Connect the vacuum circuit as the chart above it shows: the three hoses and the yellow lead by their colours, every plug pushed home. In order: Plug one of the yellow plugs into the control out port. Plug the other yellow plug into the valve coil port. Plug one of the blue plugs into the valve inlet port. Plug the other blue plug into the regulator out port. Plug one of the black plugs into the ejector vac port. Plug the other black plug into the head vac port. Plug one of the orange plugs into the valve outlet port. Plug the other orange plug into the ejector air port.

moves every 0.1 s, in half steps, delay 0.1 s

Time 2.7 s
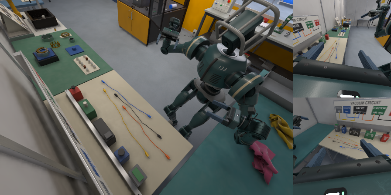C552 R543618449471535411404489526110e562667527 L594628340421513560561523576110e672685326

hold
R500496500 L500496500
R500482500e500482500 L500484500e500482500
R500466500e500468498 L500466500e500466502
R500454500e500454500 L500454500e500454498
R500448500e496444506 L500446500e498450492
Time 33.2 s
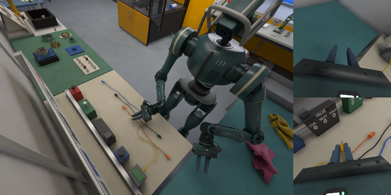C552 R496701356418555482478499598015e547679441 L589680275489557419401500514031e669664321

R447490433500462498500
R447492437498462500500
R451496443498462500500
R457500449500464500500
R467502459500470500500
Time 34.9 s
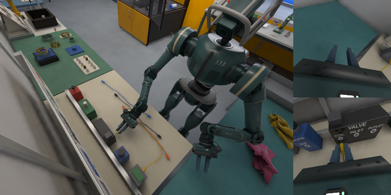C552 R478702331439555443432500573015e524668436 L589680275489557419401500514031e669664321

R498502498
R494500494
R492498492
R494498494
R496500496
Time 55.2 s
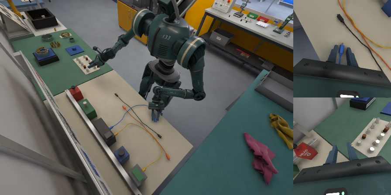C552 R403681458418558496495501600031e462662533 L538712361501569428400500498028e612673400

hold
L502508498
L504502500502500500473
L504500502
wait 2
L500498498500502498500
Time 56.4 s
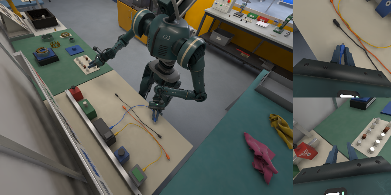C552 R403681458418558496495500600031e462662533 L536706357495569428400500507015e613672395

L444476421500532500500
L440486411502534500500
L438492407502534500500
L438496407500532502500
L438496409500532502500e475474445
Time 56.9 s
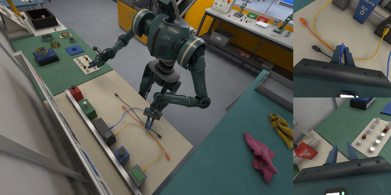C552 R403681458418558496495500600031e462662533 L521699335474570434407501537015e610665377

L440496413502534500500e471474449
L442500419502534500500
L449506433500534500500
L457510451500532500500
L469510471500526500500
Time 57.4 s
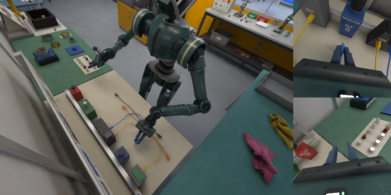C552 R403681458418558496495500600031e462662533 L505699313455570445423500563015e602658363

L484510486500518500500
L494508496
hold
hold
hold
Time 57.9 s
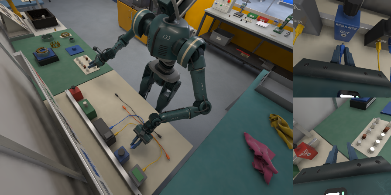C552 R403681458418558496495500600031e462662533 L500700309448570451432500573015e600655359

hold
L496500494
L490498486502502502500
L486498482
L484498482
L486500486
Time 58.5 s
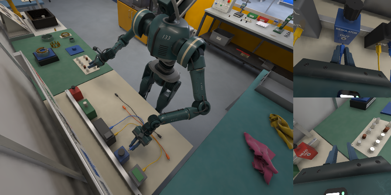C552 R403681458418558496495500600031e462662533 L498700306447570453433499574015e598655358

L490500490
L492500494
L492498494
L494500494
L494500496
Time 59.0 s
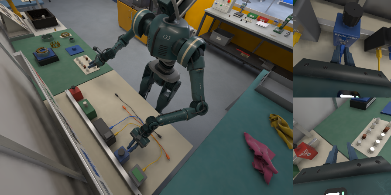C552 R403681458418558496495500600031e462662533 L495700304447570452433499574015e595655357

hold
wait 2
L496500496
L494500494
L490500492
L488500488
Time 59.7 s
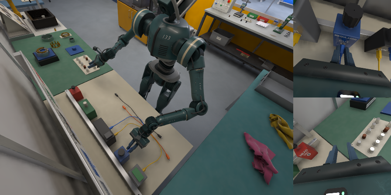C552 R403681458418558496495501600031e462662533 L495700303447570453433499574015e594655357

L486500488
L486500486
hold
hold
L496500496
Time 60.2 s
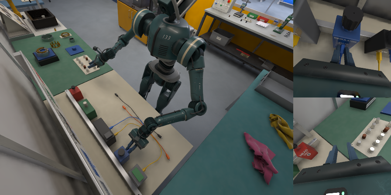C552 R403681458418558496495501600031e462662533 L494700302447571453433499574015e592655356

L500500500
hold
L500500502
hold
hold
L500500500500500500516
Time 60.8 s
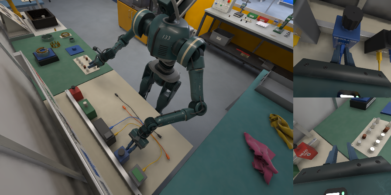C552 R403681458418558496495500600031e462662533 L494700302447570452433499574015e592655357

hold
hold
hold
hold
hold
L506484506
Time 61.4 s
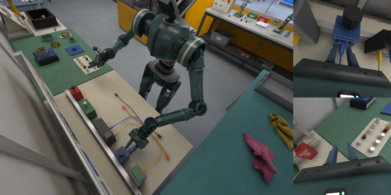C552 R403681458418558496495500600031e462662533 L494700302447570452433499574031e592655357

L514470512
L522458518500496500500e528494501
L529454523498488500500
L535466523498478498500
L537486523498470500500
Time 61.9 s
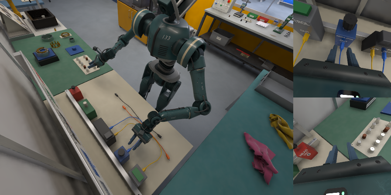C552 R403681458418558496495500600031e462662533 L499691306450570449428500570031e598654357

L539498523496466500500
L539504523496464500500
L539506523496462500500
L541506523496462500500
L541506523496462500500
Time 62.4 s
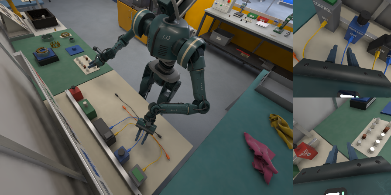C552 R403681458418558496495500600031e462662533 L510691313469568433410501543031e601659363

L539506525496462500500e487532532
L539508525496462500500e485532534
L541506525496462500500
L541506525496462498500
L541508527498462498500
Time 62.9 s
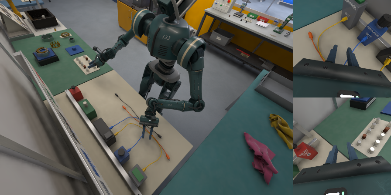C552 R403681458418558496495500600031e462662533 L521693320495566425400501508031e598666371

L541508529498462500500
L541506529496462500497
L541506529496462500500
L541508527496462500500
L539514525496462500500e483520534
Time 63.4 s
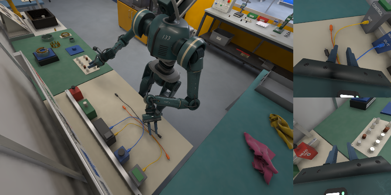C552 R403681458418558496495500600031e462662533 L533695328522564426404501473028e594671378

L538520521498462498500e477526551
L536532517498464498500e475528559
L534538513496468500500e477524555
L524534507496476500500e483516540
L516524504498484500500e485508526
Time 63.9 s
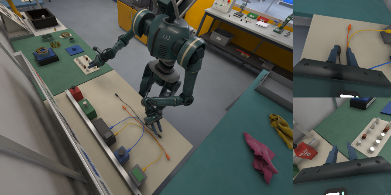C552 R403681458419558496495500600031e462662533 L543703333545562435418500443028e589678391

L508512502500492500500
hold
hold
L500504500500490500500e480506512
L500508498500482500500e461510525
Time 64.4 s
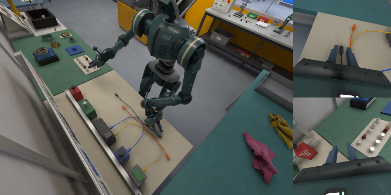C552 R403681458418558496495500600031e462662533 L544705333549561438421500438028e587679394

L500510498500480500500e455508527
L502510498500480500500e459506525
L504516496e469504527
L504522492500496500500e481504526
L506522492e488504520
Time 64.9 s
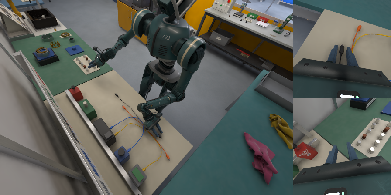C552 R403681458418558496495500600031e462662533 L545709332558562447432501427028e577681401

L504518494e492502514
L502512496e494500514
L502508496e492500512
hold
hold
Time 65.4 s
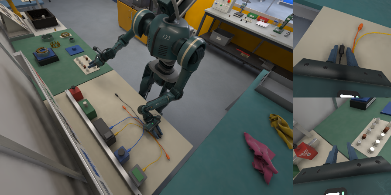C552 R403681458418558496495501600031e462662533 L546712331558561446432500427028e574681405

hold
hold
L500502498500500500473
hold
hold
hold
